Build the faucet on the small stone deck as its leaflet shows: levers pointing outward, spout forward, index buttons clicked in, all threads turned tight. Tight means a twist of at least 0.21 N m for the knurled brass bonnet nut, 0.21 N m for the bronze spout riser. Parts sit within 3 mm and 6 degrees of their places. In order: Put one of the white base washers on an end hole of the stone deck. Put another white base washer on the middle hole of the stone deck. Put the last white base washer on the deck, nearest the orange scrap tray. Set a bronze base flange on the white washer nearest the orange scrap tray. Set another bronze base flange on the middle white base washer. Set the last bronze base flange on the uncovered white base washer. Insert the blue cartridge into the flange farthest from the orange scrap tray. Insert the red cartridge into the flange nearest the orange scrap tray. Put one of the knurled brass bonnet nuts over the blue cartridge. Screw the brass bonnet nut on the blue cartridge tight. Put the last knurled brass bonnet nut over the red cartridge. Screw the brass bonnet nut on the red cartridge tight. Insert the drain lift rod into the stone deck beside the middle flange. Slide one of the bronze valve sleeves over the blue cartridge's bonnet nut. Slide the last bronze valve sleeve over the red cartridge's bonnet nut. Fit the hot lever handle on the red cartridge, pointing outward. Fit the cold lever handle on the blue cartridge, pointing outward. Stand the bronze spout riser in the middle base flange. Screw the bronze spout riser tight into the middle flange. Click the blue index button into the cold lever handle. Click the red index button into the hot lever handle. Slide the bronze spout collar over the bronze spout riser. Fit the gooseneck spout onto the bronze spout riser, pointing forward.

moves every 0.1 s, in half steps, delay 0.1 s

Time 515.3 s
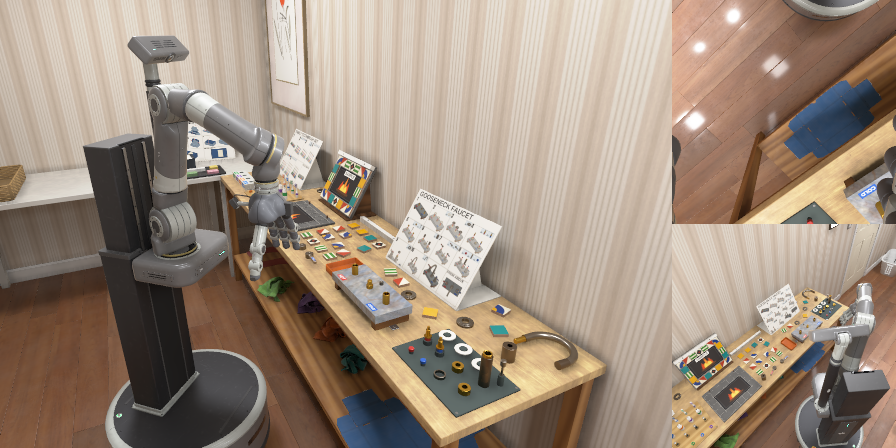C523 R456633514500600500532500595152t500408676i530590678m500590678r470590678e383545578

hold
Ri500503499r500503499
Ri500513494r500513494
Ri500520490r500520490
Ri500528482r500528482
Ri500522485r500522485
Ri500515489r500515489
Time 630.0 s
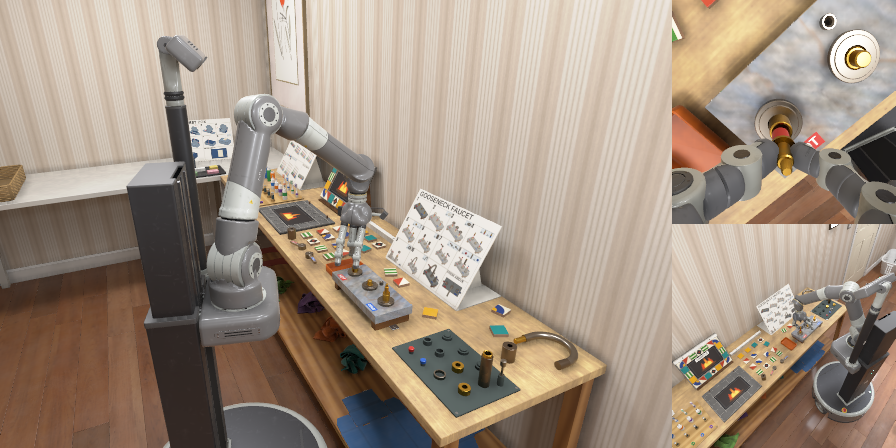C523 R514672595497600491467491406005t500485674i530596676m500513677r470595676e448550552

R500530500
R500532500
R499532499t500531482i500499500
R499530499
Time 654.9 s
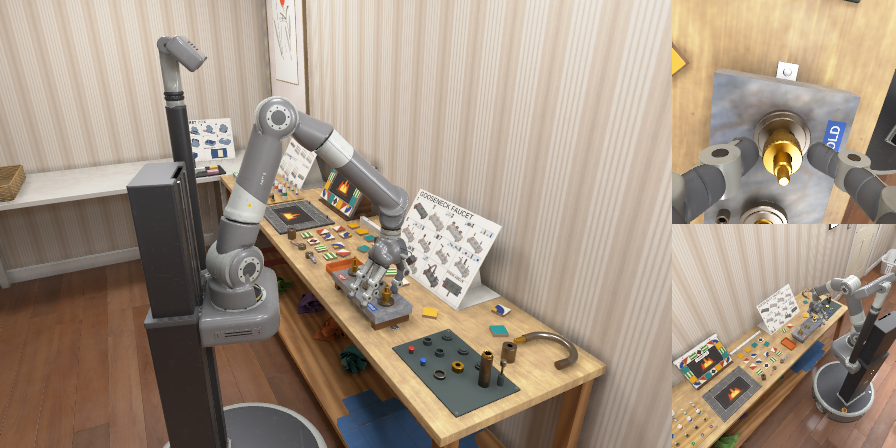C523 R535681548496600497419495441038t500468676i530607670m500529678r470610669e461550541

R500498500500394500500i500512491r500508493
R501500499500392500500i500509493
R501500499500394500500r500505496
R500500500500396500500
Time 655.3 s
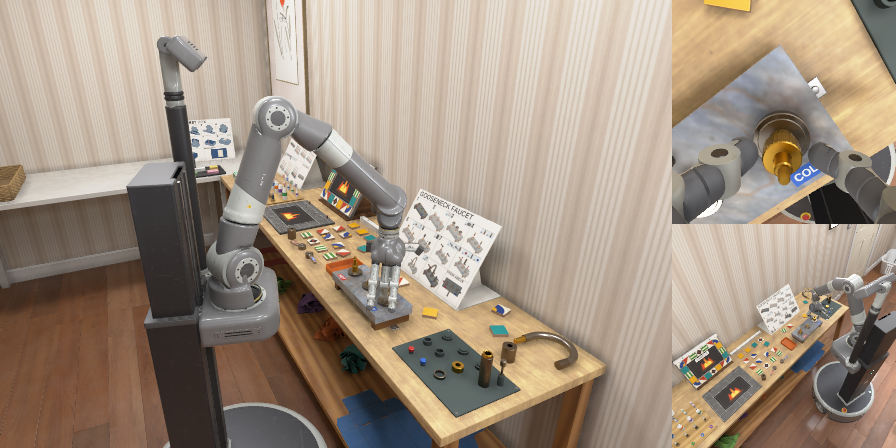C523 R535681548499600495486495401038t500468676i530623659m500529678r470619662e460549537

R500500500500400500500i500501499
R500500500500402500500r500505496
R500500500500402500500
R500500500501404501500r500502498
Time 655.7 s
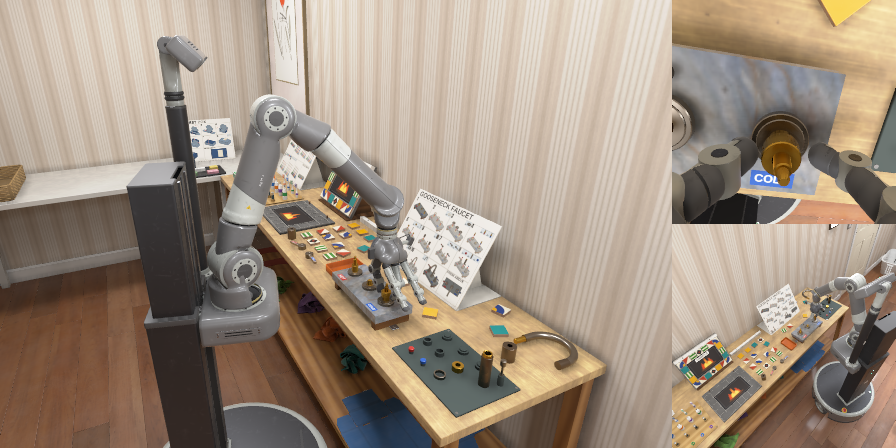C523 R535681548503600496560495420038t500468676i530624657m500529678r470623659e460548533

R500500500501406501500
R500500500500408500500
R499498501500410500500
R499498501500410500500
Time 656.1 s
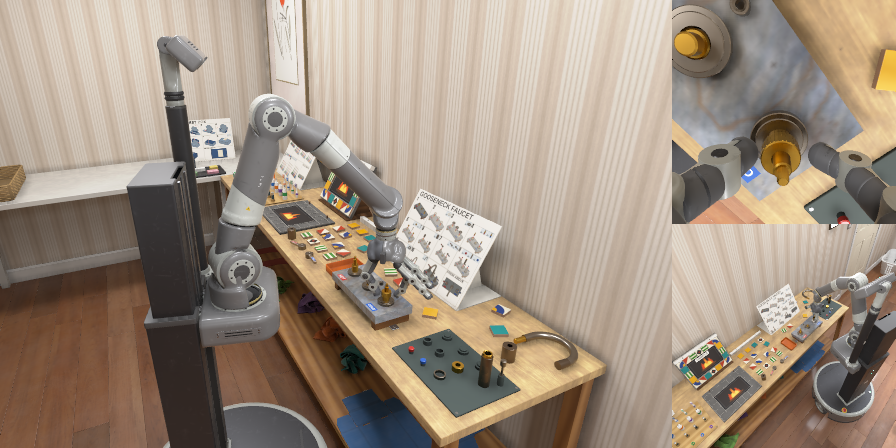C523 R535681548505600499598495481038t500468676i530625657m500529678r470625657e459548530

R500500500500410500500
R500500500500410500500
R500500500500410500500
R500500500500410500500
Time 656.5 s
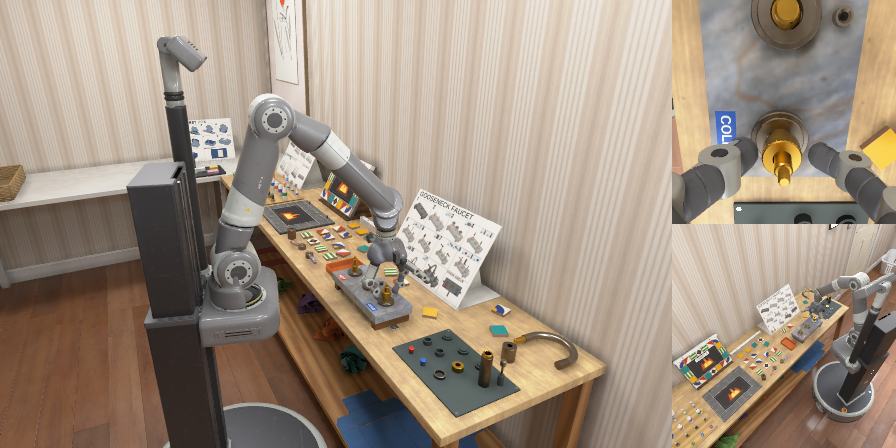C523 R535681549504600502587495549038t500468676i530625657m500529678r470625657e460548527

R500500500501410501500
R500500500501408501500
R500500500500406500500
R500500500500406500500
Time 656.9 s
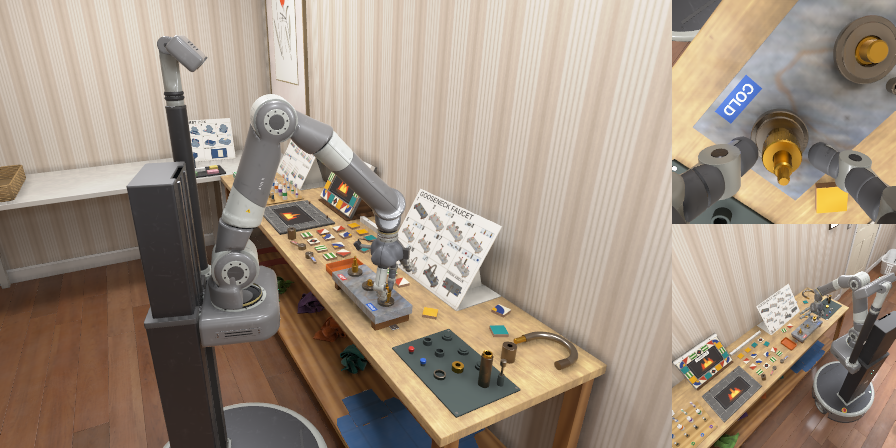C523 R535681549502600505535495594038t500468676i530625657m500529678r470625657e461548525

R500500500500408500500
R500500500500414500500
R500500500500426500500
R500500500500452500500
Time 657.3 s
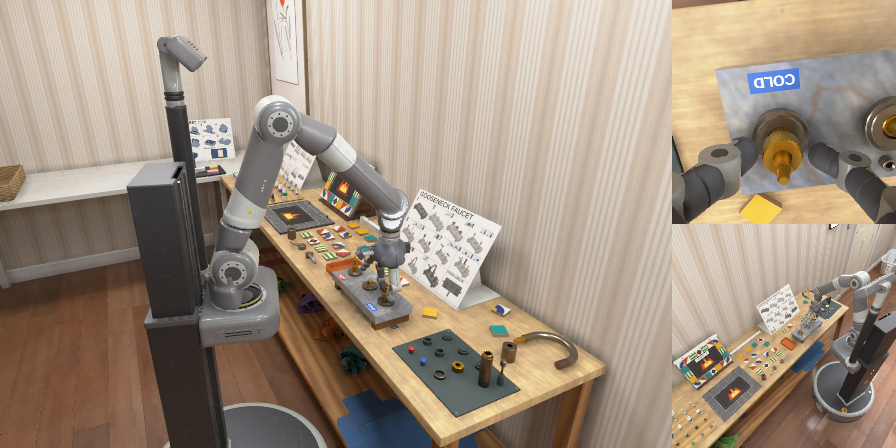C523 R535681549498600505465495594038t500468676i530625657m500529678r470625657e464549523

R500500500500480500500
hold
hold
R499500499500504500500t500505500m500495500
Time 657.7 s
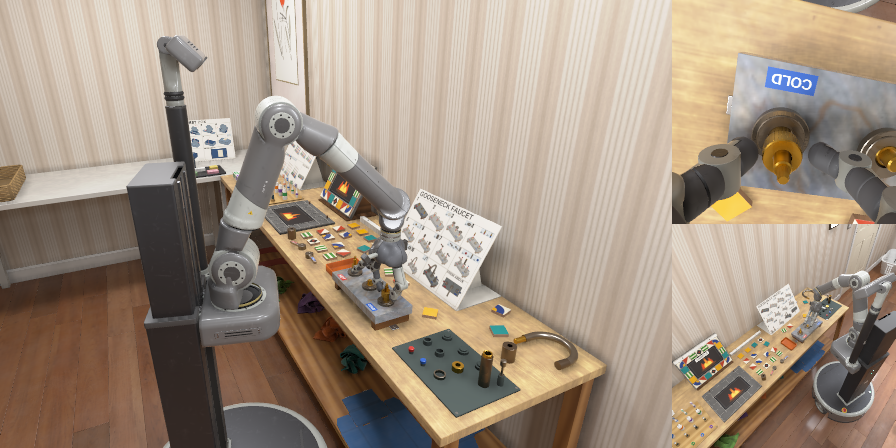C523 R535681549497600504445495584038t500468676i530625657m500529678r470625657e464549522

R499500499500506500500
R500500500500506500500t500505500m500495500
R500500500500506500500t500505500m500495500
R500500500500508500500t500501500m500495500
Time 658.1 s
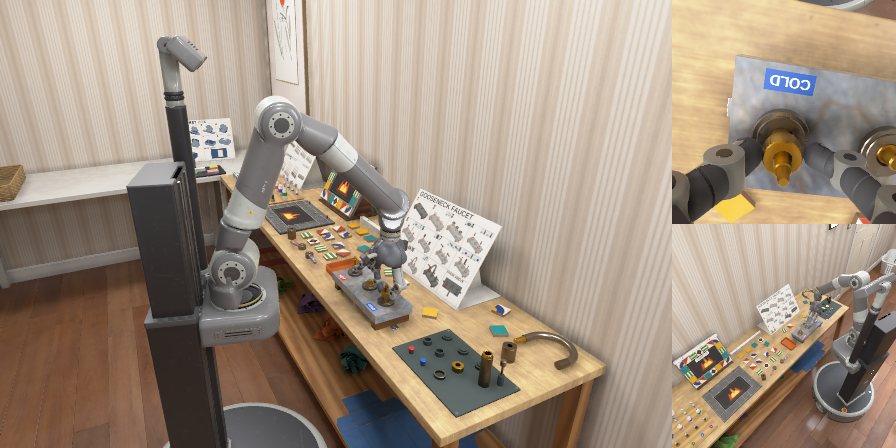C523 R535681549497600504448495585030t500472676i530625657m500525678r470625657e464549522

R500500500500514500500m500495500
R500500500500536500500t500507498i500498502m500490497r500498502
R500500500500558500500t500515495i500493506m500480492r500493506
R500500500500576500500t500521492m500472487
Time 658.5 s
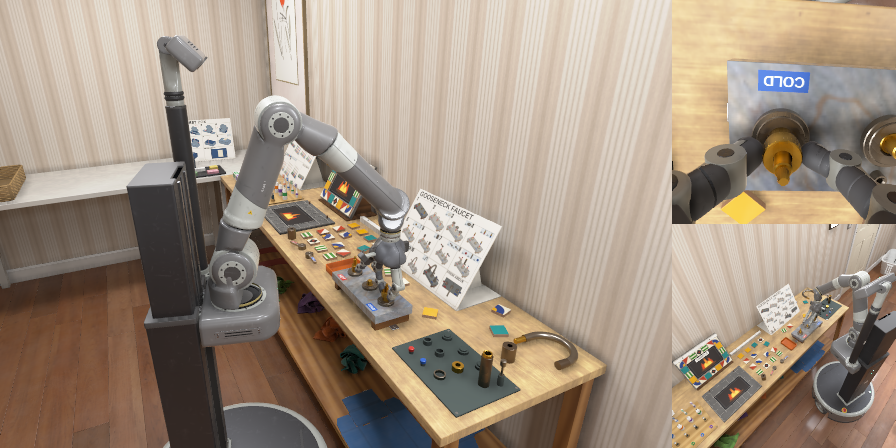C523 R535681549498600505462495592026t500473676i530624657m500522679r470625657e464549523

R501500501500588500500i500492506r500493506
R501498501500592500500t500520493i500492506m500472488r500492506
R500498500500594500500i500492506m500472488r500492506
R500498500500594500500i500492505r500492506
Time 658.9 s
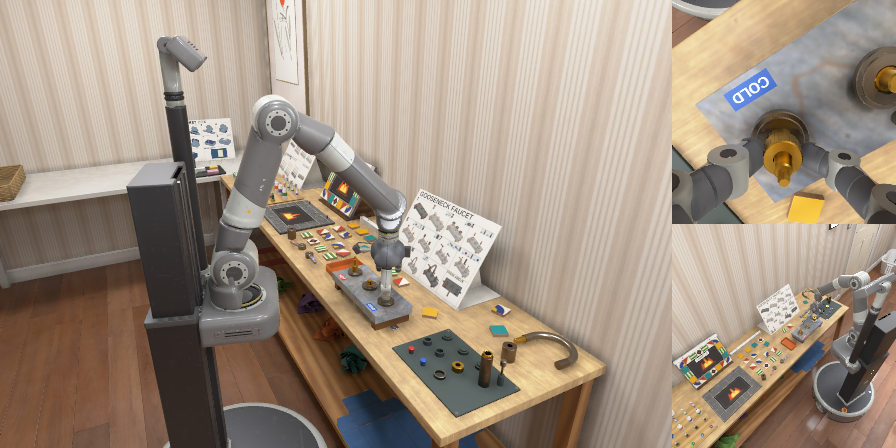C523 R535681549501600505525495597023t500474675i530615664m500521678r470616664e462548524

R501498501500592500500i500492505r500492505
R503498500500590500500i500492505
R503498500500590500500i500492505r500497502
R500498500499590499500i500492504r500496502
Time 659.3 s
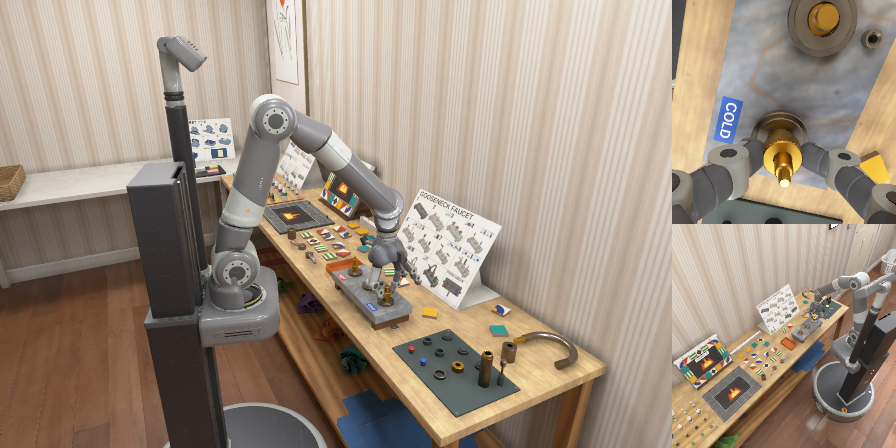C523 R535681549503600503582495556023t500475676i530606671m500521678r470606671e460548527

R501498499499590499500
R501498499500592500500
R501498499500594500500i500496502r500497501
R501498499500594500500r500496502
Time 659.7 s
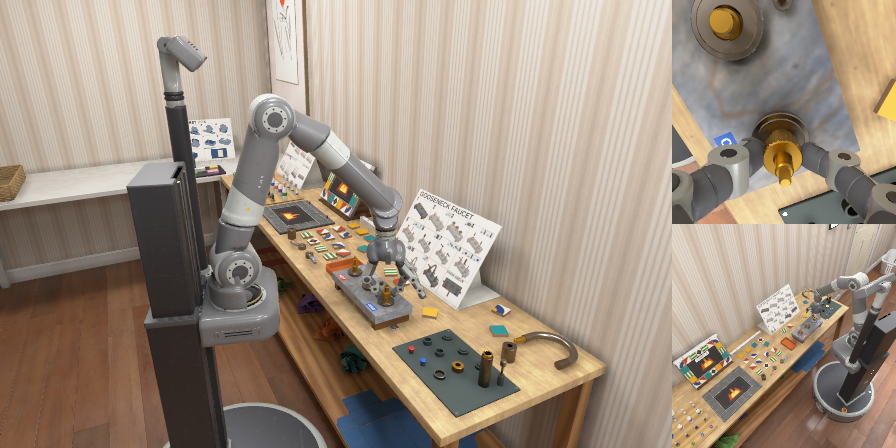C523 R535681549504600500599496490023t500475676i530598675m500521678r470602673e460548529

R501498499500594500500
R501500499500596500500r500496502e498504523
R500500500499598499500
R500498500499598499500
